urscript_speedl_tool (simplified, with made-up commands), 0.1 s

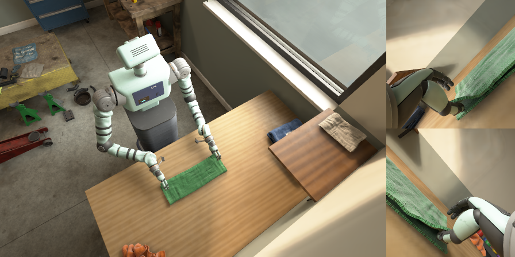R -138 1303 305, 32 78 -54, 40 -62 -67, 42, tips 12 12 105, 18 67 105, 3 66 105. L 190 1306 500, 32 79 -53, -41 62 67, 43, tips 12 -12 104, 18 -68 105, 3 -66 105. Base. Camera 1342, 2 88 48, 100 -3 0

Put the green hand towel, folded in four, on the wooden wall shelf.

right: speedl(in_tool([-0.001, -0.002, -0.025, 0.13, -0.01, 0.00]), a=5)
right: rq_move(120)
right: set_thumb([0.000, 0.000, 0.000])
right: set_index([0.000, 0.000, 0.000])
right: set_middle([0.000, 0.000, 0.000])
left: speedl(in_tool([-0.002, -0.004, -0.029, -0.16, -0.05, 0.03]), a=5)
left: rq_move(119)
left: set_thumb([0.000, 0.000, 0.000])
left: set_index([0.000, 0.000, 0.000])
left: set_middle([0.000, 0.000, 0.000])
set_base([0.000, 0.000, 0.00])
